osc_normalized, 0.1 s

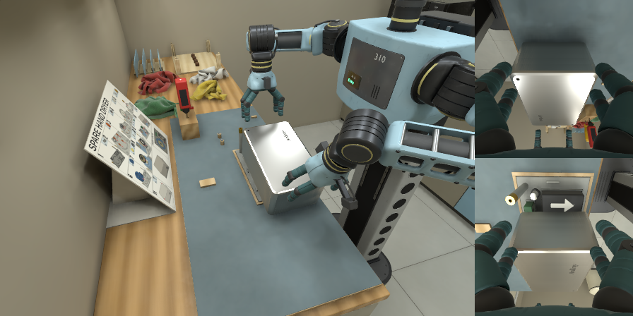R 386 -108 1044, 0 12 -99, -100 -1 0, 96, tips 19 -56 131, 19 56 131, -19 56 131, -19 -56 131. L 383 209 1014, 1 -45 -89, 100 1 1, 95, tips 18 56 132, 19 -56 131, -19 -56 131, -19 56 131. Base. Camera 656 580 1440, -20 -76 -62, -96 28 -3

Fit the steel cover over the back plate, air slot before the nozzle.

[0.000, 0.000, 0.000, 0.000, 0.000, 0.000, -0.72, 0.000, 0.000, 0.000, 0.000, 0.000, 0.000, 0.000, 0.000, 0.000, 0.000, 0.000, 0.000, -0.003, 0.000, -0.043, 0.000, 0.000, 0.000, -0.71, 0.000, 0.000, 0.000, 0.000, 0.000, 0.000, 0.000, 0.000, 0.000, 0.000, 0.000, 0.000, 0.000, 0.000, 0.000]
